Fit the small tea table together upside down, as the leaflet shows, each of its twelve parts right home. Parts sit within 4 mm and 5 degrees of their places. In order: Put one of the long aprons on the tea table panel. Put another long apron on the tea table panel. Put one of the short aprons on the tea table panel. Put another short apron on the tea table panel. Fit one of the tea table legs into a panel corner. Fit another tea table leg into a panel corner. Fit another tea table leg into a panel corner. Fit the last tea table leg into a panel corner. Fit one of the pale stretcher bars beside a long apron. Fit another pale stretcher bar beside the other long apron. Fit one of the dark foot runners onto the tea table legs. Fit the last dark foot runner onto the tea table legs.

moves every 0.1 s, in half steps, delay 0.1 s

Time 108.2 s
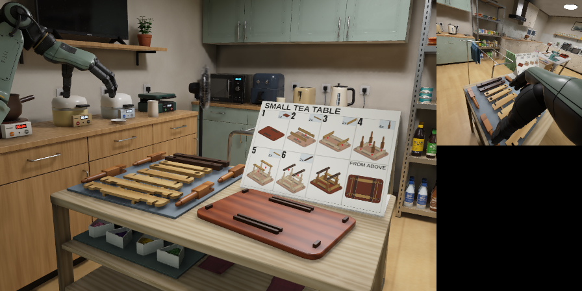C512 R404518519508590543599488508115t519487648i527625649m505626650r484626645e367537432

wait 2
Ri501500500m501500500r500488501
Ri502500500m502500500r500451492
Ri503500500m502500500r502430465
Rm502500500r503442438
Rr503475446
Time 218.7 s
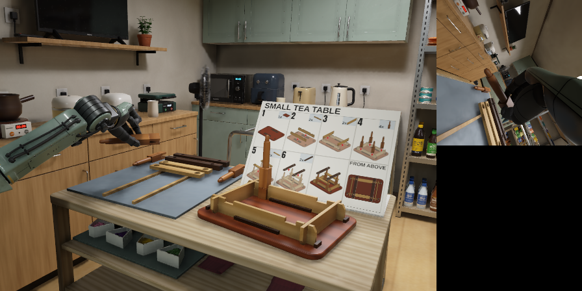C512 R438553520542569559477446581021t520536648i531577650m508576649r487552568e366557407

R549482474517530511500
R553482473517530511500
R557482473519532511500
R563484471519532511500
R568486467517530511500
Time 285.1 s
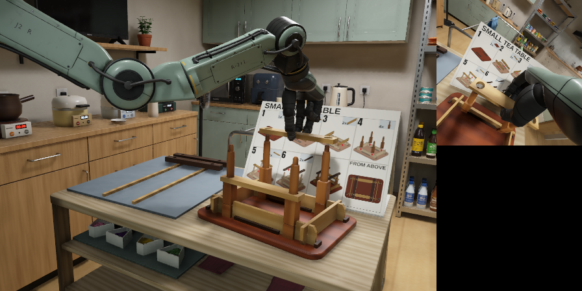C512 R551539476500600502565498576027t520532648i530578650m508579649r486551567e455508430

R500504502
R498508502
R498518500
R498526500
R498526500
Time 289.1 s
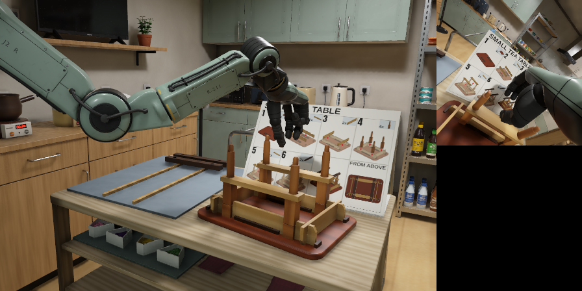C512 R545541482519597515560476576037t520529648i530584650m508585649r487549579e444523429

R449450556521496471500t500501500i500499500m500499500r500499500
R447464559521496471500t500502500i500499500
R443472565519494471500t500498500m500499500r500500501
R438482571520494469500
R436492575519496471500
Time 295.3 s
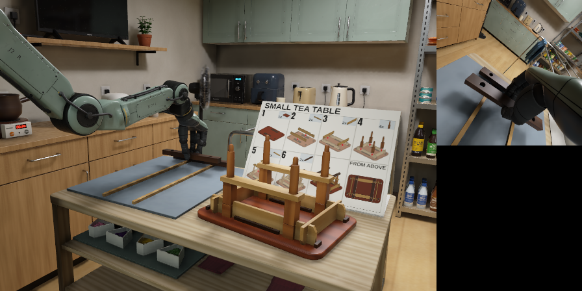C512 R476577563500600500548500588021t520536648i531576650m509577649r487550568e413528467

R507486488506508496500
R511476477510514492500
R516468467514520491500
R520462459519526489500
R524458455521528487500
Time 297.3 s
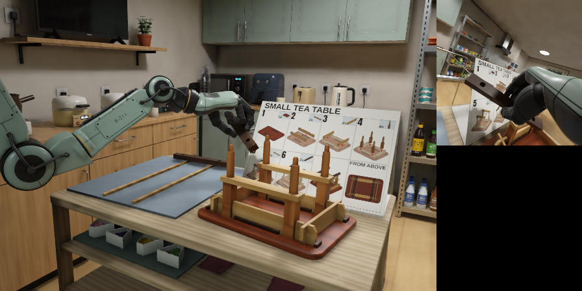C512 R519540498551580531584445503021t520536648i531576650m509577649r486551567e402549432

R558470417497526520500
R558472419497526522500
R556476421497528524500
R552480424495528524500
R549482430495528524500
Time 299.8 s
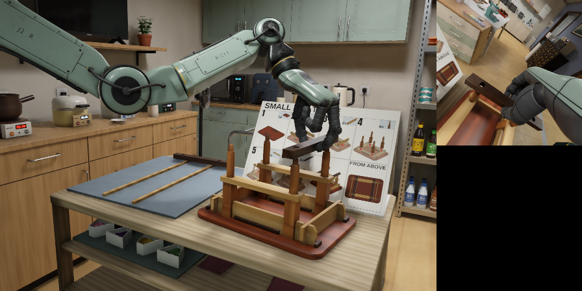C512 R554540446500600499577499436021t520536648i531576650m509577649r486551567e451511437

R500518500
R498518500
R498516500
R500510500
R500504500
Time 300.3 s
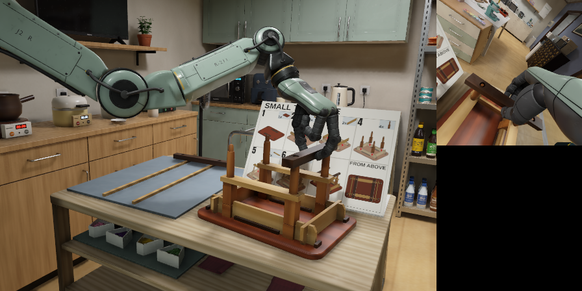C512 R554544446500600499577499436021t520536648i531576650m509577649r486551567e450512437

hold
hold
R500500500500500502500t500507498i500497499m499496498
Rt500499500i500499500m500499500
Ri500501500m500501500
hold
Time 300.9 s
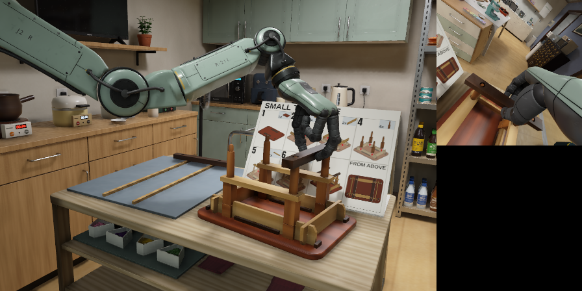C512 R554544446500600499577500436024t520534648i531577650m509577650r486551567e450512437

Rt500500499i500502500m500501500
Rt500499500m500501500
Rt500495500i500505500m500506500r500500501
Rt500495501r500498506
Rr500497508
Rr500497508
Ri500501500r500499506
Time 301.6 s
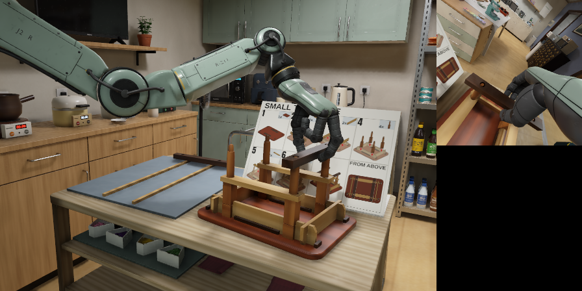C512 R554544446500600499577500436035t520529649i531583650m509584650r487549572e450512437

Rr500500504
Rr500501503
hold
Rr500500501
R500496500
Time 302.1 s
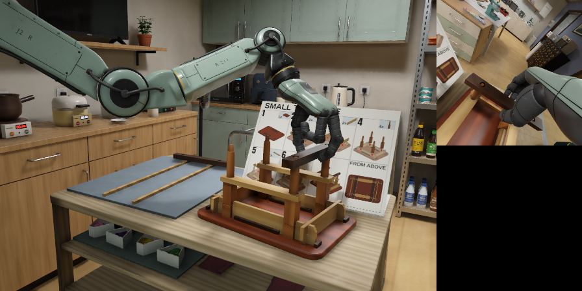C512 R554544446500600499577500436036t520529649i531584650m509584650r487549580e450512437

R500488500
R498476504500498498500
R494464508500496494500
R489464515503490488500t500501500i500499500m500499500
R483472525503484482500
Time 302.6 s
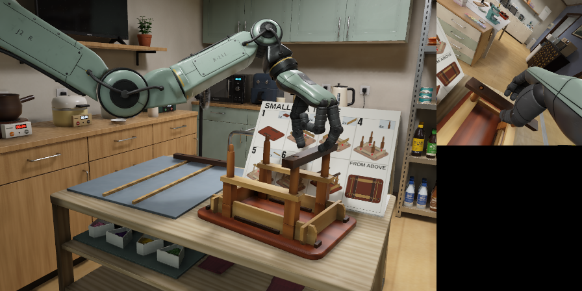C512 R554538448503600500578497438036t520529649i531584650m509584650r487548580e450512437

R476478533503480478500
R474482537503478476500
R474488541503476474500
R472492545505476472500
R469498551505476472500
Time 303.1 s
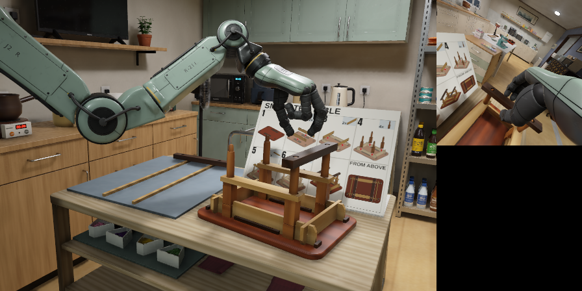C512 R548532458525597506587480455034t520530649i531583650m509583650r487548580e438526437

R465502558503476474500
R463506564503474474500
R463510564505474472500
R461512568505476472500
R458514572505476472500
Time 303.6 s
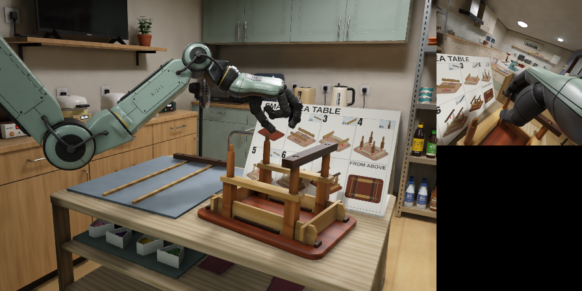C512 R538533476548586520587457476034t520530649i531583650m509583650r487548580e417542435

R456518578505476474500
R454522584505476474500
R454524588505476474500
R452526588505476474500
R452526588503476476500
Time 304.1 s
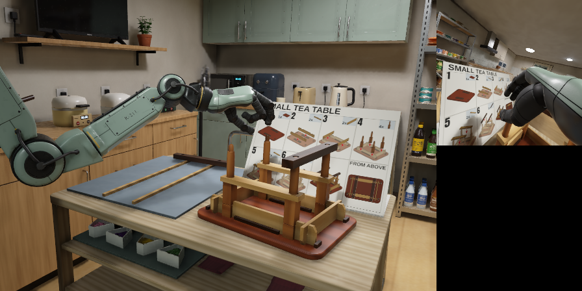C512 R527537498560572534579439491034t520530649i531583650m509583650r487548580e404549433

R454526590501476482500
R453526592494476490500
R455526592490476500500
R458526590486476505500
R458526590482476509500
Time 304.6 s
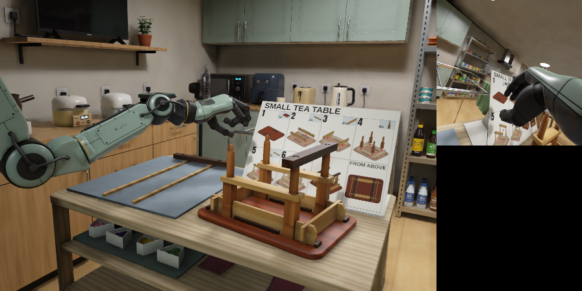C512 R513544523559568544572431511034t520530649i531583650m509583650r487548580e397550435

R458526590481476511500
R460526590481476511500
R462528586479474511500
R462528582479474511500
R464530578477474513500
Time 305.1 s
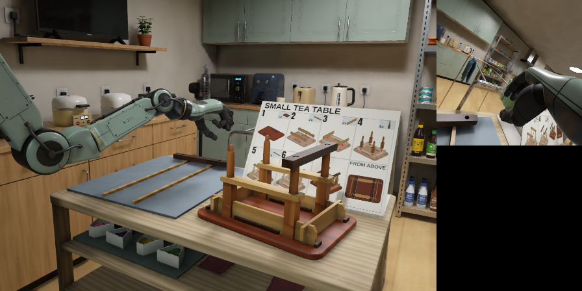C512 R501552547542581541571442540034t520530649i531583650m509583650r487548580e401546445

R466530576477472513500
R468530573477472513500
R471532567477472513500
R473534561477472513500
R477536553477472513500
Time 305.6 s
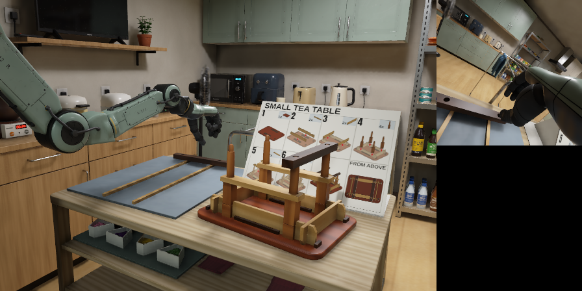C512 R490562567524592530563462568034t520530649i531583650m509583650r487548580e408537458

R482538547479474513500
R484538541481476511500
R486538533484480509500
R491536522488486507500
R495530512494492504500
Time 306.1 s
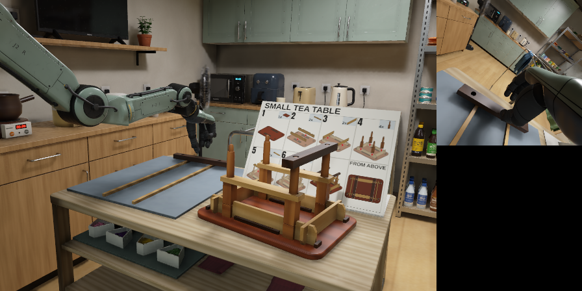C512 R485573578510598516549481585034t520530649i531583650m509583650r487548580e416524471

R498520504
R500512500
hold
hold
hold
hold
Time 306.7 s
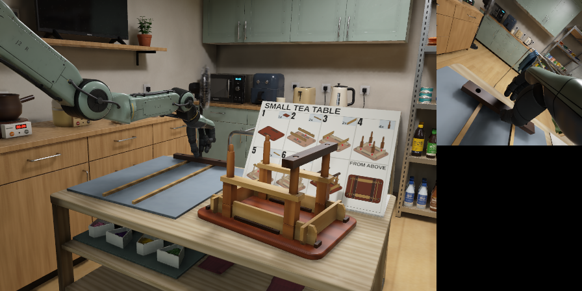C512 R484577579508599515547483587034t520530649i531583650m509583650r487548580e417520473

R500510498
R498520498
R498528498
R500528500
R500522500
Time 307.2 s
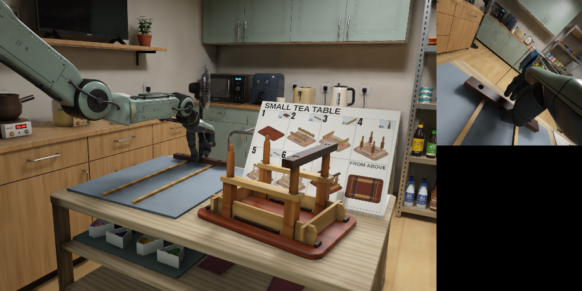C512 R484582578508599515547483587034t520530649i531583650m509583650r487548580e418520473

R500512500
R500506500
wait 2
Rt500502500i500499500m500499500
Rt500505500i500496500m500495500
Rt500505500i500492500m500492500
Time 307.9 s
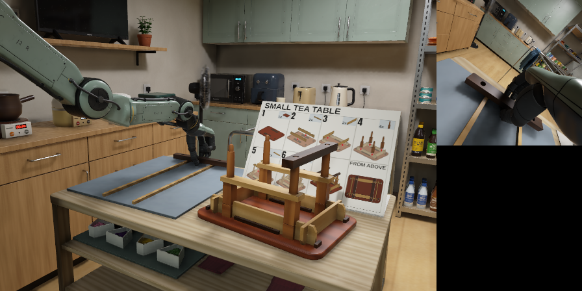C512 R484585578508599515547483587033t520530649i531583650m509583650r487548580e418519474

Rt500505500i500496500m500495500
Rt500504500i500495500m500495500
Rt500504499i500499500m499499500
Rt500509497i499496499m499496498r500500497
Rt501515496i499494498m499494497r500500496
Rt501515496
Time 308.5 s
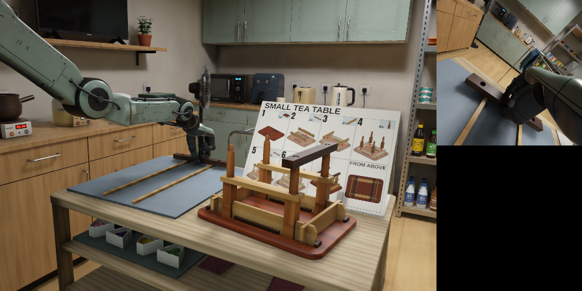C512 R484585578508599515547483587022t520535649i531576650m508577650r487548577e418519474

R500494500t501515496i499493498m500493498r500500497
R500490500r500500497
R500480500r500500497
R500470500m500493497r500501497
R500468500t501515496r500501497
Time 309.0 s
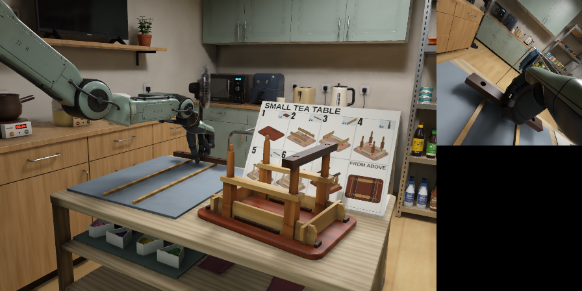C512 R484580578509598515547483587022t520536649i531576650m508576650r487549572e417520473

R500474500
R500486500r500501497
hold
hold
Rr500502498
R500498498
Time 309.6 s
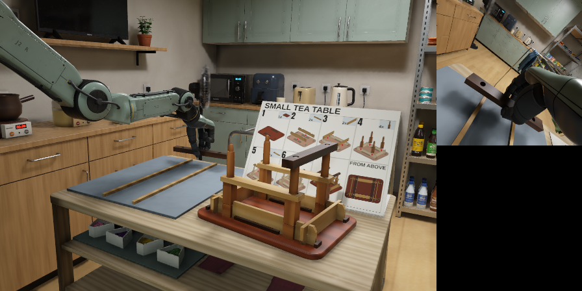C512 R484577578508599515547483587021t520536649i530576650m508576650r487550569e417521473

R500492494502504498500
R503484486506506496500
R505472476510510491500
R508462464515516487500
R510454454519520485500
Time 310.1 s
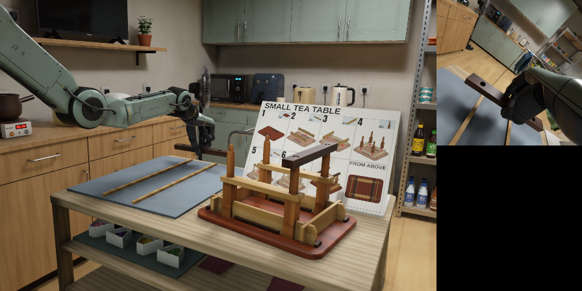C512 R485573575513597519550477583021t520536649i530576650m508576650r487552567e414526469

R513450445521522483500
R517450433521524481500
R520450425521524481500
R522452421519524485500
R524454419517526489500
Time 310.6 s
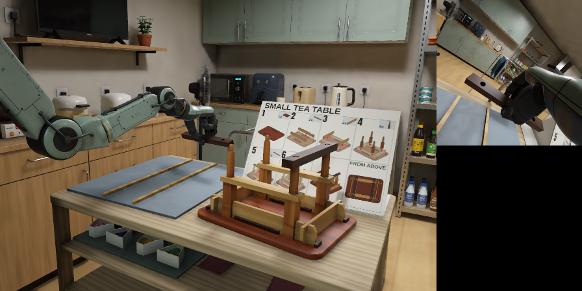C512 R490559560533588533560453565021t520536649i530576650m509576649r487552567e404542453

R528456417510530496500
R528458415504534502500
R530458415502534508500
R532460415499536512500
R532460413497536512500
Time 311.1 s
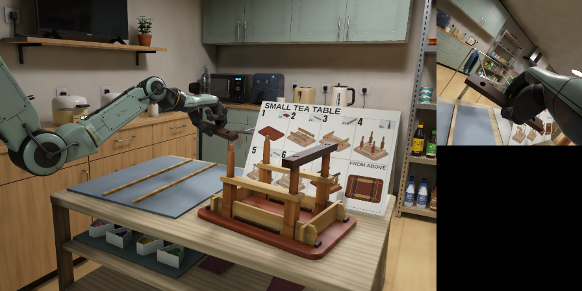C512 R498547537543585530575447541021t520536649i530576650m509576649r487552567e400547444

R530462413497536512500
R532464413499536512500
R532466415499536514500
R532468415497536514500
R530470419497536514500
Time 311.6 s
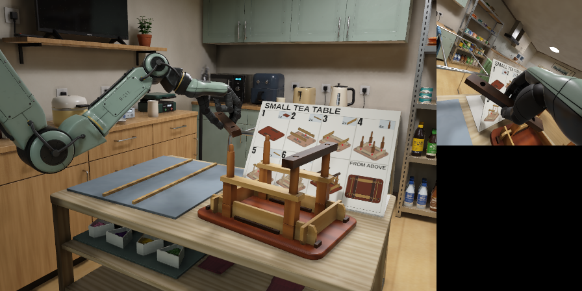C512 R507537512541590516589457513021t520536649i530576650m509576649r487552567e405545444

R528476425497536514500
R525480431499536512500
R525484437499536512500
R525488441497536514500
R523492445497536514500
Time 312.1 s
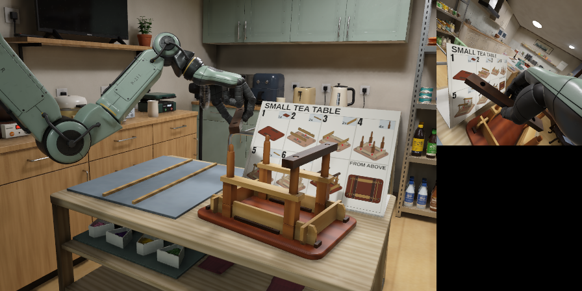C512 R514532492533594504593469482021t520536649i530576650m509576649r487552567e414540447

R521498449497536514500
R518504457499536514500
R516510463499536512500
R514514467497532512500
R511514471498528510500
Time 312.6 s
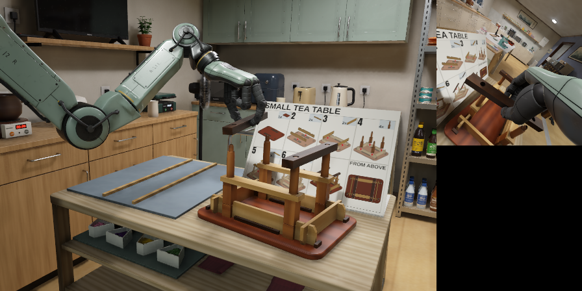C512 R519532478520598494585480451021t520536649i530576650m509576649r487552567e424532451

R509516478500520508500
R505520488500512504500
R502516494500506502500
R500510500
R500506500
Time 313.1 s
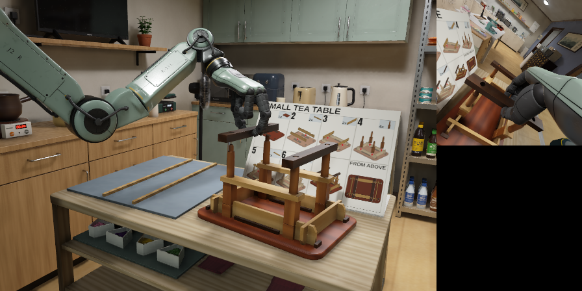C512 R521537473512599491577485438021t520536649i530576650m509576649r487552567e427529451

hold
hold
hold
R498500502
R498504502
R500508502
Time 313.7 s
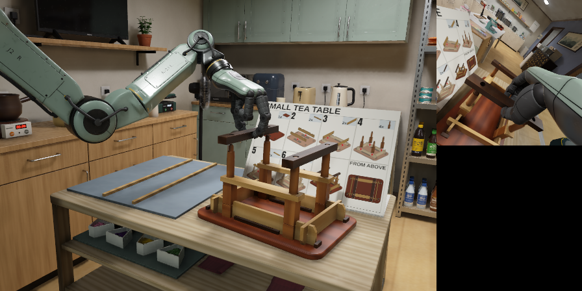C512 R521538473512599491577485438021t520536649i530576650m509576649r487552567e427529451

R500512502
R500512500
R500514500
R498514500
R498514500
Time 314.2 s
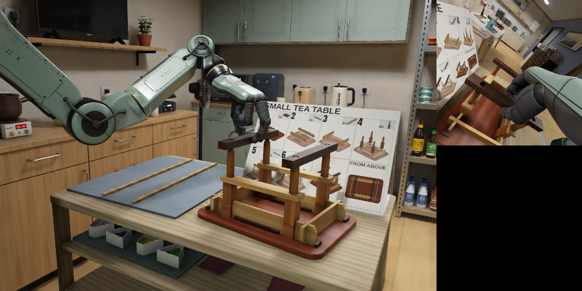C512 R521542474512599491577485438021t520536649i530576650m509576649r487552567e426530451

R500510500
R500506500
R500502500
hold
R500500500
hold
Rt501512497i499495498m499495498
Rt500504499i500498499m500498499
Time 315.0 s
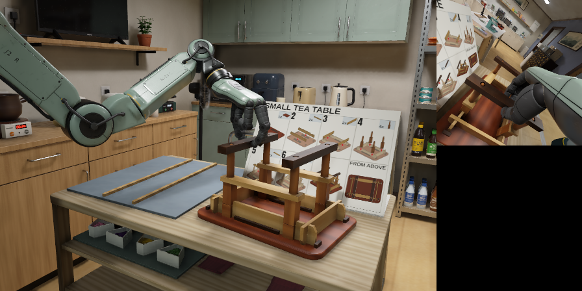C512 R521544474512599491577485438022t520536649i530576650m508576649r487552567e425531450

Rt500499500i500501500m500501500
hold
Rt500499500i500501500m500501500
Ri500501500m500501500
Rt500497500i500503500m500503500
Rt500494500i500505500m500505500r500498504
Rt500495500m500505500r500497507
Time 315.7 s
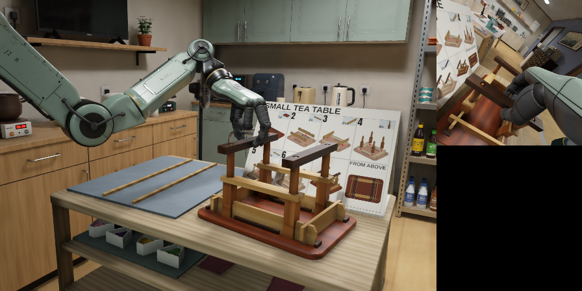C512 R521544474512599491577485438029t519532649i531580650m508580650r487552567e425531450

Ri500503500r500497508
Rr500499507
Rr500499505
Rr500500504
hold
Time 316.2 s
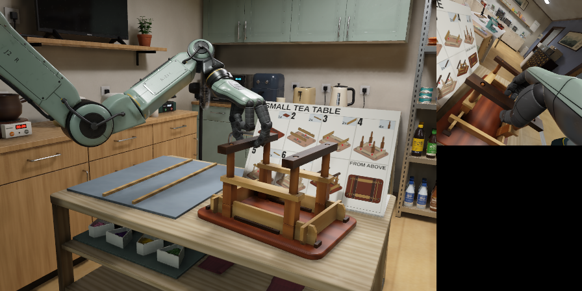C512 R521544474512599491577485438037t519528649i531584650m508584650r487548579e425531450

Rt500501500
R500498500
R500492500
R498482500
R494470498500496498500
R484462495500492496500t500498500i500502500m500502500
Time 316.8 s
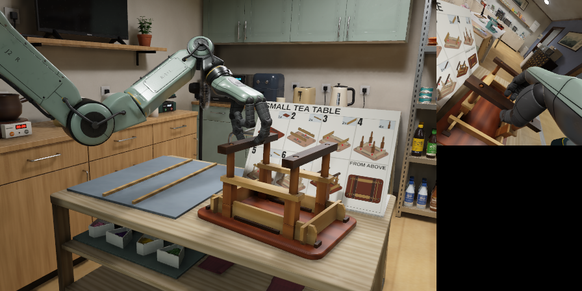C512 R521540473513599491578484439036t519529649i531584650m508584650r487549580e426531450

R465464486498486494500t500494500i500505500m500505500
R447468479496480490500t500491500i500508500m500508500
R431470473497478488500t500490500i500510500m500510500
R421472468499478488500t500489500i500511500m500511500
R415474468498478490500t500489500i500511500m500511500
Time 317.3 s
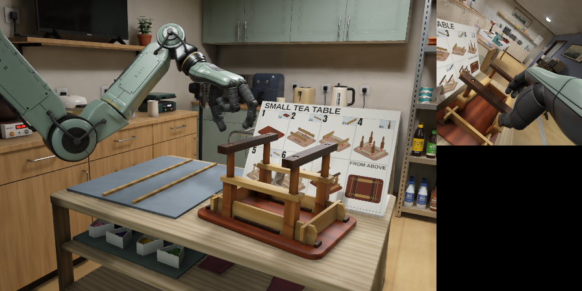C512 R508532468523597493585476452056t519519649i531594650m508594650r487549580e417539446

R413472468496478490500t500490500i500510500m500510500
R421474470497478488500t500493500
R435480473497478488500
R455488480496484492500
R475494489498490496500
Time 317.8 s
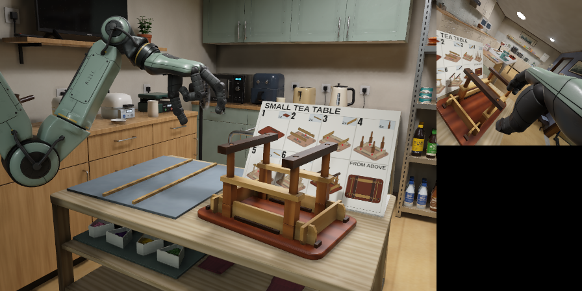C512 R488524459536593497589464472080t519507649i531605650m509606650r487549580e398551433

R490498498
hold
hold
hold
hold
R500500500500498500500
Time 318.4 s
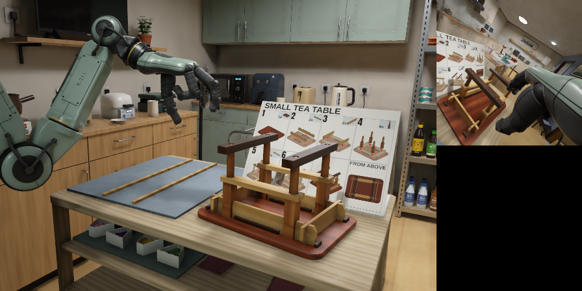C512 R486524459537593498590464474080t519506649i531605650m509606650r487549580e397551432

hold
hold
hold
hold
hold
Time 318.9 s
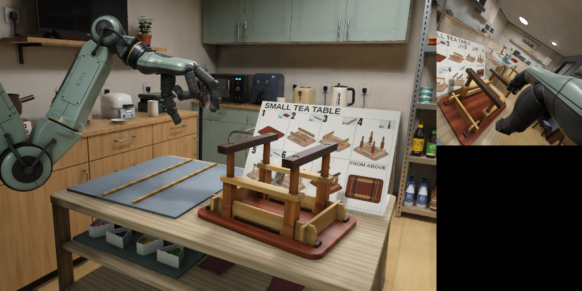C512 R486524459537593498590464475080t519506649i531605650m509606650r487549580e397551432

hold
hold
hold
hold
